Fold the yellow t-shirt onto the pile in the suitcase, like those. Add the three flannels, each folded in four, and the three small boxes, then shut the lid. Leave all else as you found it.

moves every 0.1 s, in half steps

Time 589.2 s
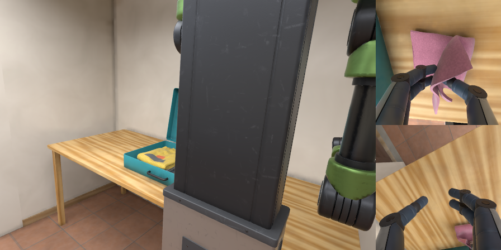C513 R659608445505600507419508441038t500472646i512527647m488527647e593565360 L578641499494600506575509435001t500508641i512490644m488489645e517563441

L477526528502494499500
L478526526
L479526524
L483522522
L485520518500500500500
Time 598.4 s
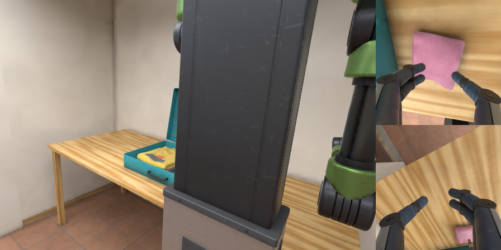C513 R659608445505600507419508441038t500472646i512527647m488527647e593565360 L582636498489599510576514436048t500533645i512468647m488468647e517563440

L525562467497508495500
L519560473498506497500
L513554479
L508548486
L504542491
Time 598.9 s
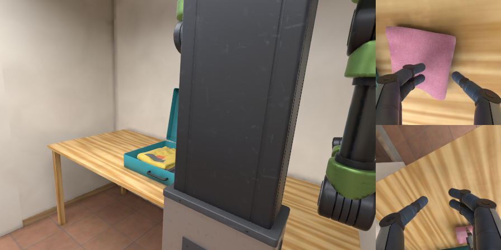C513 R659608445505600507419508441038t500472646i512527647m488527647e593565360 L585648493491599509574512434048t500533645i512468647m488468647e520563442

L502534496
L499530498
L499526498
L499522498
L499520498
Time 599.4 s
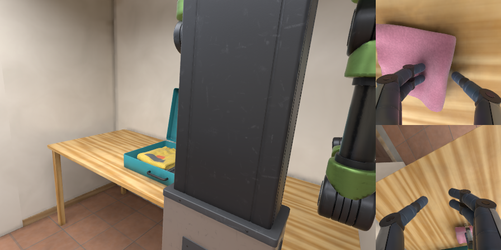C513 R659608445505600507419508441038t500472646i512527647m488527647e593565360 L586653493491599509574513433048t500533645i512468646m488468647e521562443

L499518498
hold
hold
L497510499
Li500500501
hold
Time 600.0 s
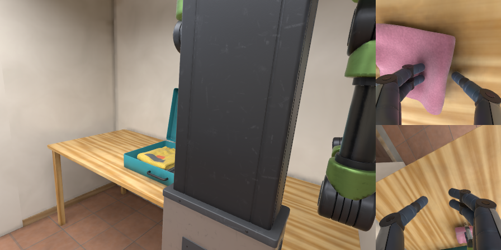C513 R659608445505600507419508441038t500472646i512527647m488527647e593564360 L586654493491599510574514434048t500533645i512468646m488468646e522562444

hold
L494510501t500498500i500501501
L491510505t500491499i500506500m500506500
L490510506t500481495i500514498m500514498
L488508507t500479493i500517496m500517496
L488508507t500476490i500523494m500523494
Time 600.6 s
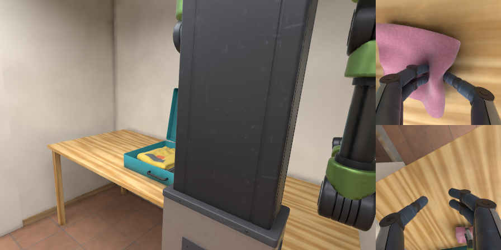C513 R659608445505600507419508441038t500472646i512527647m488527647e593565360 L584654495491599510574514434020t500514640i512477644m488477644e522562444

L489508504t500482493i500520495m500521495
L489508504t500489497m500515497
L489508504t500494499i500512497m500511498
L489508504t500494499i500510498m500509498
L489510504t500493499i500511498m500510498
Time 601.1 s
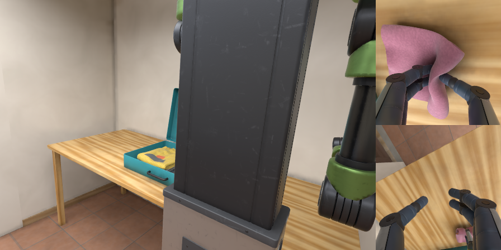C513 R659608444505600507419508441038t500472646i512527647m488527647e593565360 L583654496491599509574513434008t500510640i512485644m488485644e522562445

L487510505t500491497i500511497m500510497
L487510505t500487495i500514496m500513496
L486510504t500483492i500516494m500516494
L486510504t500481491i500517493m500517493
Lt500480490i500518492m500518492
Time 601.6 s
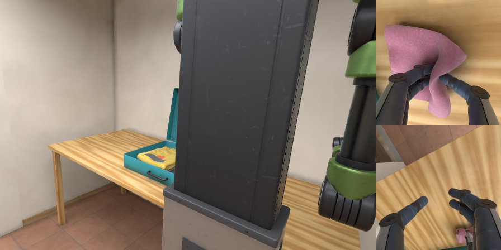C513 R659608445505600507419508441038t500472646i512527647m488527647e593565360 L582654497492599509574512434006t500510640i512487644m488487644e521562445

L488510503
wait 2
L490508499
Li500518492
L492508498
Lt500480490
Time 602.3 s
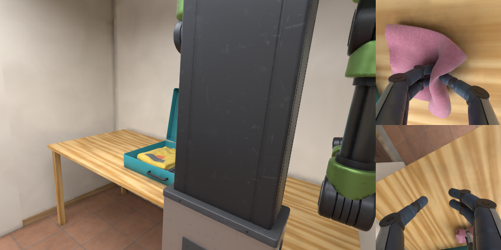C513 R659608445505600507419508441038t500472646i512527647m488527647e593565360 L582654497492599509574512434005t500509640i512487644m488487644e521562445

hold
Lm500518492
Li500519492
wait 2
L493500500
L491490501
L489478502
L489466504m500519492
L489454504t500480489
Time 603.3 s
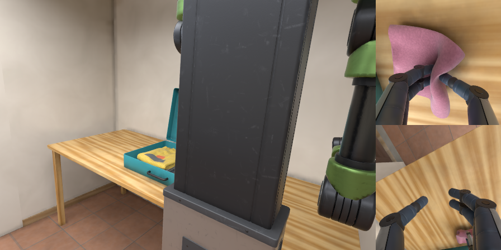C513 R659608445505600507419508441038t500472646i512527647m488527647e593565360 L581651498492599509574512434005t500509641i512487644m488487644e520562444

L490444506499498498500
L490432506495494496500
L488424507493490492500
L486418508492486491500t500479489
L485414506492486491500
